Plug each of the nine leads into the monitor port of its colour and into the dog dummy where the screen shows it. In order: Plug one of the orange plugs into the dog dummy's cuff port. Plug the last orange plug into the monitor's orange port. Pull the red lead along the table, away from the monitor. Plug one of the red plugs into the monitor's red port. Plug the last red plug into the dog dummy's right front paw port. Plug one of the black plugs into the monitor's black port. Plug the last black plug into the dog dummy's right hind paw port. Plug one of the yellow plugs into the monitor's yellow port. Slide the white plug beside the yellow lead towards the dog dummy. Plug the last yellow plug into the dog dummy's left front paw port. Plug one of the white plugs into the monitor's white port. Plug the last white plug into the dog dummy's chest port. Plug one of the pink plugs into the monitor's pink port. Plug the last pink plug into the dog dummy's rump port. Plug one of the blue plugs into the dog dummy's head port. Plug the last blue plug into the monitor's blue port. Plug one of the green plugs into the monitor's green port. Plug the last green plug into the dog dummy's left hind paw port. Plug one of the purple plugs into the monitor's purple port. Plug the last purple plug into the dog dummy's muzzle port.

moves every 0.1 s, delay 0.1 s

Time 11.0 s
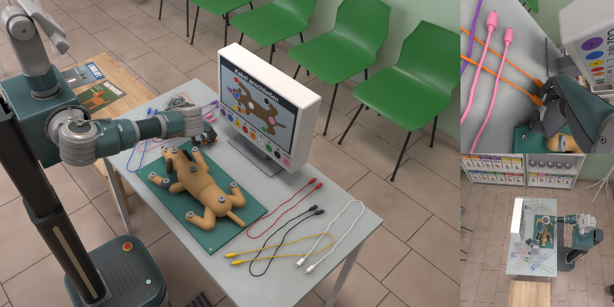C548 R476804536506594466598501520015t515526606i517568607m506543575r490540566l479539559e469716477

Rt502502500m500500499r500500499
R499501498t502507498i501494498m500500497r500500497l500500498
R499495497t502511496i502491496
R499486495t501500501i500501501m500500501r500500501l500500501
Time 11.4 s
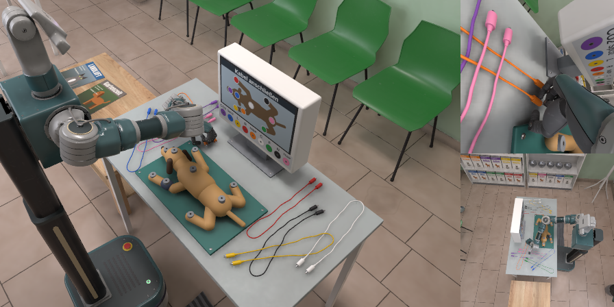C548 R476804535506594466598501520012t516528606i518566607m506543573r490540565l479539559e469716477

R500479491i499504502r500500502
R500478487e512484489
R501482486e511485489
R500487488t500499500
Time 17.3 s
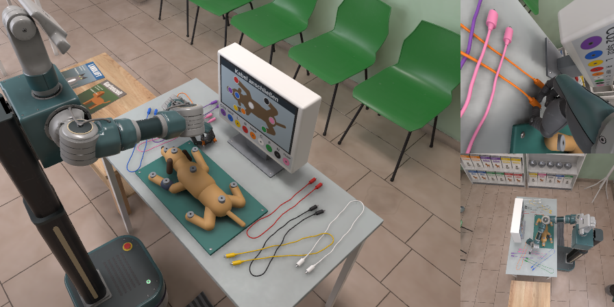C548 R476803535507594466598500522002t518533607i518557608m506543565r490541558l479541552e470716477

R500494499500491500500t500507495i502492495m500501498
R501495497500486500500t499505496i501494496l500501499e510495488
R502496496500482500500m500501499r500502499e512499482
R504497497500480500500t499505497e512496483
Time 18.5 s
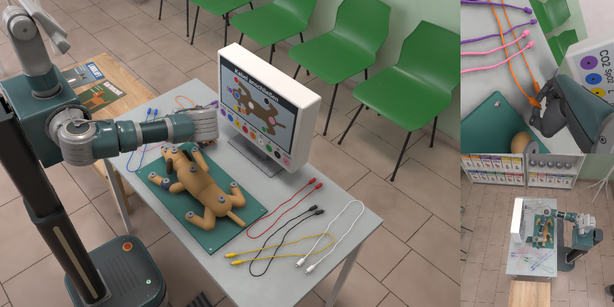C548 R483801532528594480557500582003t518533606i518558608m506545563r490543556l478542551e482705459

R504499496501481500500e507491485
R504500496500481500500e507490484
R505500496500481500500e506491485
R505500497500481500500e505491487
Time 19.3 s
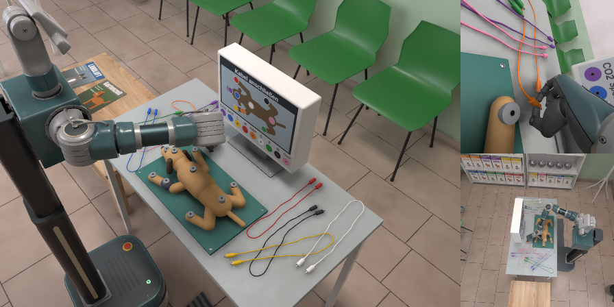C548 R487801530534594497508500600003t518533606i518558608m506545563r490543556l478542551e486699450

R506499498501481500500
R506500499500481501500
R506500499500481500500
R506499501500480500500
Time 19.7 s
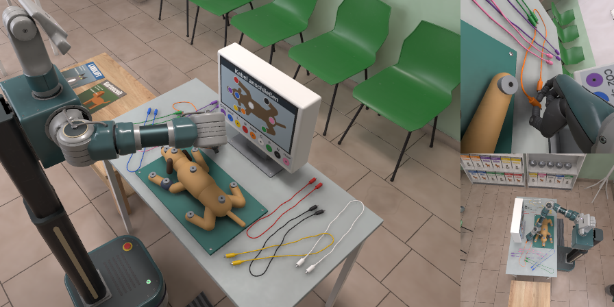C548 R491801530534594508477500597003t518533606i518558608m506545563r490543556l478542551e487696446

R505500501500481500500
R505500502500481500500
R505500503500481501500
R505499504500480501500
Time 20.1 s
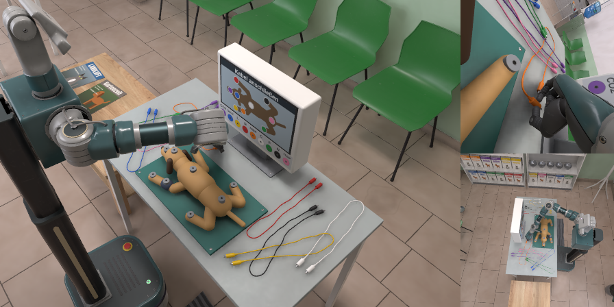C548 R493801530531594516454500589003t518533606i518558608m506545563r490543556l478542551e487695447

R504500505500481500500
R503501504500481500500e498512506
R503500504500481500500e498515505
R503500503500483500500e498517503
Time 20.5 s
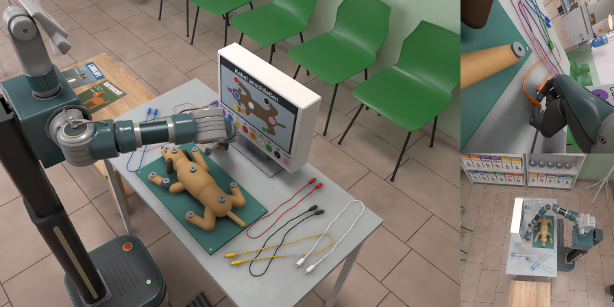C548 R495801533524594525429500570003t518533606i518558608m506545563r490543556l478542551e486698451

R503501504500486500500
R503505505500491500500
R503507506500496500500e496518507
R501506504
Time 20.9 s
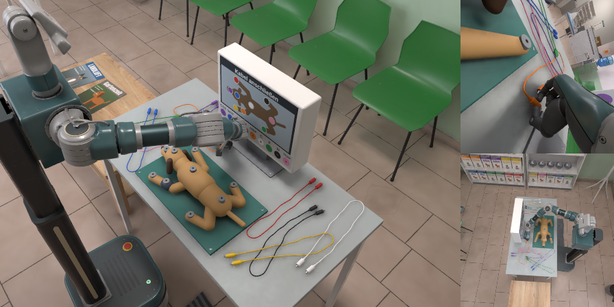C548 R497803535520594528420500560003t518533606i518558608m506545563r490543556l478542551e485702452

R500502501
hold
hold
Rt499502498i501496498
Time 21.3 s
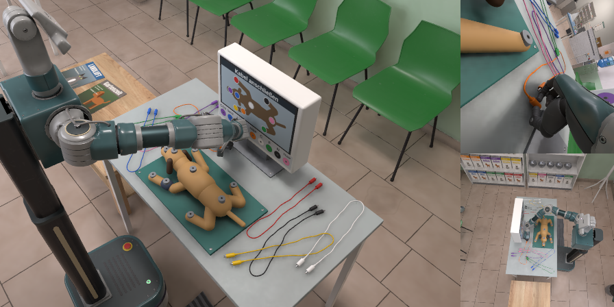C548 R497804535520594528420500560003t518533606i518558608m506545563r490543556l478542551e485705453

Rt501500500i500499500
Rt500499500i500501500
Rt500498500i500502500
Rt500497501i500503500
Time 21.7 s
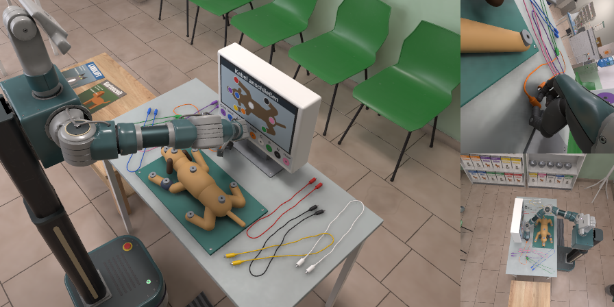C548 R497804535520594528420500560005t518533606i518559608m506545563r490543556l478542551e485705453

Rt500497500i500503500
Rt500495500i499507500m500499504r500498504l500499503
Rt500497500m500498507r500499504
Rm500498507r500498507l501498506
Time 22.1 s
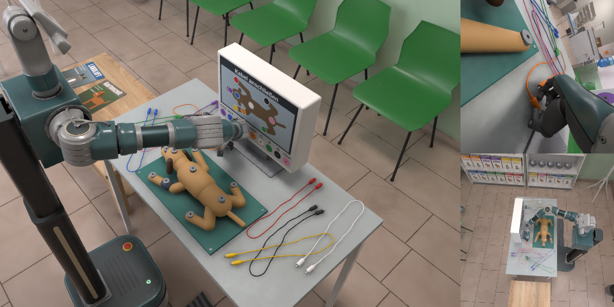C548 R497804535520594528420500560012t518528607i518565608m506544566r490542559l478541553e485705453

Rm500500507r500500504l500499503
Rm500500505r500500504l500500503
Rr500500502l500500502
Rr500500502
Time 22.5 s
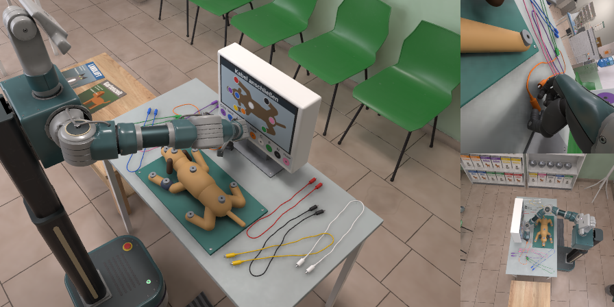C548 R497804535520594528420500560013t518527607i517567608m506543573r490541564l478540557e485705453

Rm500500501
Ri500500499r500499501l501500501
R495497497r500499501
R489491492500501500500e505494486
R487489490500506500500r500500501l500499501
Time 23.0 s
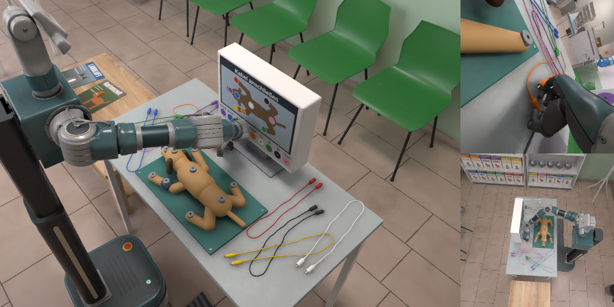C548 R497804535520594528420500560013t518527607i517567607m506543574r490540565l479540558e485704452

R490491494500513499500
R493496498500518499500
R495497500500519499500
R496497499500519499500
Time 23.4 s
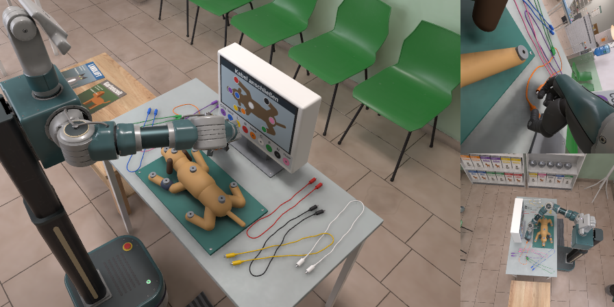C548 R493800532526594523433500574013t518527607i517567607m506543574r490540566l478539559e487698447

R496496499501520499500
R496496500501520499500
R496497499500519500500
R496497500500519499500
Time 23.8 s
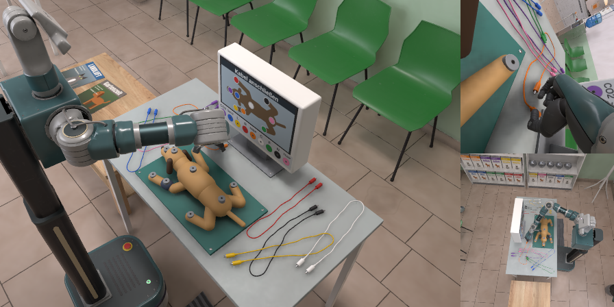C548 R492799531531593517453499588013t518527607i517567607m506543574r490540566l478539559e487694447

R496497500500519499500
R497496501500519499500
R497496501500519499500e500499506
R496496501500519499500e501507499
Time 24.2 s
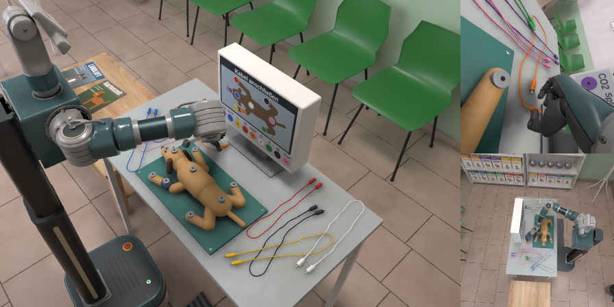C548 R491798531535593507482499598013t518527607i517567607m506543574r490540566l478539559e486689452

R496496501500519499500e501512497
R497496501500519499500e501515496
R498495502500519499500e501519494
R498496502499519499500e500523495
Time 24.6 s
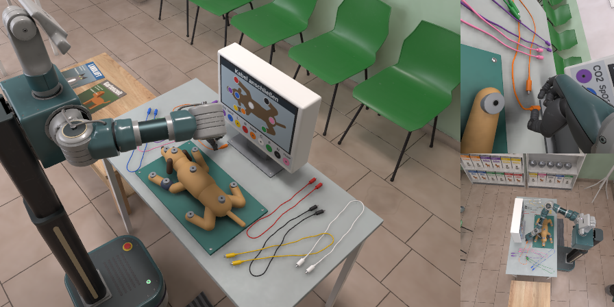C548 R491796531537593497510499599013t518527607i517567607m506543574r490540566l478539559e487695449

R498496503499519499500e498523500
R498497503500520499500
R499496503500520499500
R499496503500519499500
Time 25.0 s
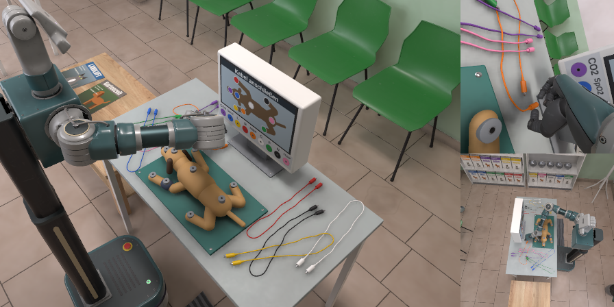C548 R490795531535593486538500593013t518527607i517567607m506543574r490540566l478539559e485702451

R499495504500519499500
R499496504499519499500
R499496504499519499500e493505519
R499497504499518499500e493503518
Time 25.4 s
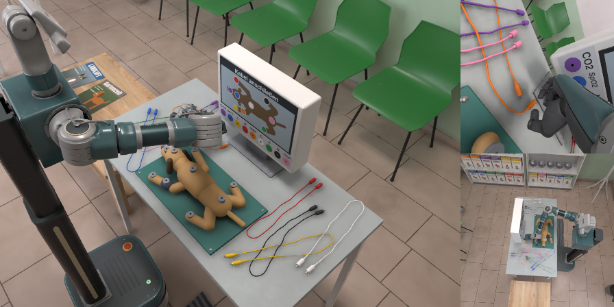C548 R490793532531593478559500581013t518527607i517567607m506543574r490540566l478539559e484704455

R500498503500517499500e493505516
R499501502500513499500
R499505502500509499500
R499505501499505499500
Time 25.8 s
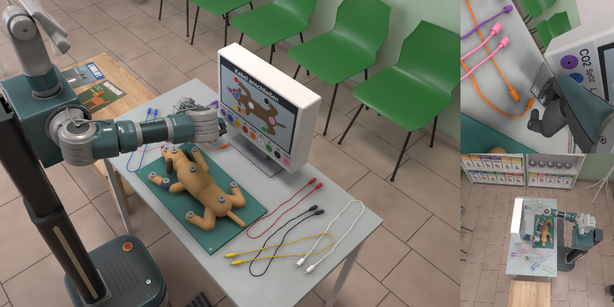C548 R490793533525592470577500564013t518527607i517567607m506543574r490540566l478539559e481707463

hold
R499500500500501500500
hold
hold
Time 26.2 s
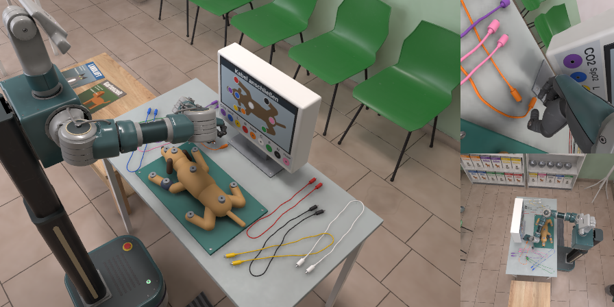C548 R490795533524592469579500561013t518527607i517567607m506543574r490540566l478539559e480708463

R495502506t500499499
R491506511500502499500
R488511514500503499500t499499500
R488515514500503500500
